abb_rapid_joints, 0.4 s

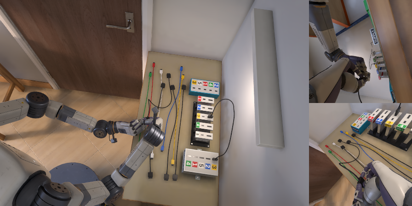R joints 18 14 15 104 33 -98 59, 557 -281 891, 11 75 -65, 66 -54 -52, 10, tips 18 29 107, 18 64 107, 6 45 62, -10 43 55, -22 42 51. L joints 49 -5 -98 63 -94 -39 83, 542 -283 889, 91 -41 -4, 34 82 -47, 0, tips 15 -38 124, 16 -57 125, 6 -45 64, -10 -41 57, -22 -41 52. Torso joints 703. Base. Camera 207 -480 2000, 37 17 -91, 50 -86 4
T_ROB_R: MoveAbsJ [17.7,14.3,14.8,104.3,32.8,-97.6,58.5], vmax, fine, tool0;
T_ROB_R: g_MoveTo 10.2;
T_ROB_R: Set_thumb [17.9,29.2,106.8];
T_ROB_R: Set_index [17.9,64.1,107.3];
T_ROB_R: Set_middle [6.2,44.8,62.3];
T_ROB_R: Set_ring [-10.2,43.4,55.2];
T_ROB_R: Set_little [-22.0,42.0,50.6];
T_ROB_L: MoveAbsJ [49.1,-5.1,-97.6,63.1,-94.4,-39.1,83.1], vmax, fine, tool0;
T_ROB_L: g_MoveTo 0.0;
T_ROB_L: Set_thumb [15.5,-38.5,123.8];
T_ROB_L: Set_index [16.0,-56.7,125.1];
T_ROB_L: Set_middle [6.3,-44.6,63.6];
T_ROB_L: Set_ring [-10.2,-41.3,56.6];
T_ROB_L: Set_little [-21.6,-41.2,51.7];
Set_torso [702.6];
Set_base [0.0,0.0,0.0];

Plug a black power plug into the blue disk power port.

T_ROB_R: MoveAbsJ [17.7,14.3,14.8,104.3,32.8,-97.5,58.5], vmax, fine, tool0;
T_ROB_R: g_MoveTo 20.7;
T_ROB_R: Set_thumb [17.0,20.6,108.0];
T_ROB_R: Set_index [16.9,73.1,107.6];
T_ROB_R: Set_middle [6.2,43.8,64.3];
T_ROB_R: Set_ring [-10.2,42.4,57.2];
T_ROB_R: Set_little [-21.4,41.2,50.9];
T_ROB_L: Set_thumb [16.4,-47.4,120.8];
T_ROB_L: Set_index [18.0,-47.7,122.1];
T_ROB_L: Set_middle [6.2,-44.6,63.3];
T_ROB_L: Set_ring [-10.2,-43.3,55.6];
T_ROB_L: Set_little [-21.6,-42.1,51.0];
